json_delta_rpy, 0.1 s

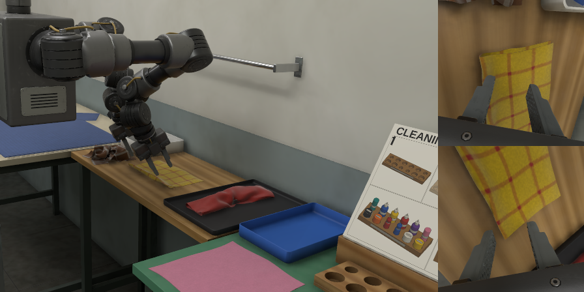R 444 -119 70, 48 -1 -88, 86 -20 47, 41. L 471 90 72, 43 -3 -90, 88 -22 42, 41. Base. Camera -415 -1451 598, 61 74 -27, 78 -62 5

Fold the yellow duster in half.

{"right": {"position": {"x": -0.4, "y": 3.2, "z": 1.8}, "rotation": {"roll": 1.8, "pitch": -0.1, "yaw": -3.1}, "grip": 0.42}, "left": {"position": {"x": 7.0, "y": -3.7, "z": 1.7}, "rotation": {"roll": 1.6, "pitch": 1.3, "yaw": -3.5}, "grip": 0.41}}
